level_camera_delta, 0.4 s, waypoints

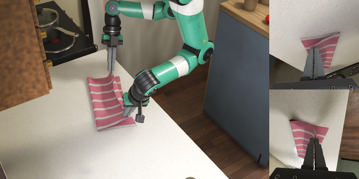R -107 905 1170, -7 89 -45, 95 20 24, 2. L -37 905 906, -27 89 37, -95 -19 -24, 1. Base. Camera 966, -1 66 75, 100 1 0

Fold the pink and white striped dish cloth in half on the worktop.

R530539507500500502498 L530539507499500501499 B500500500
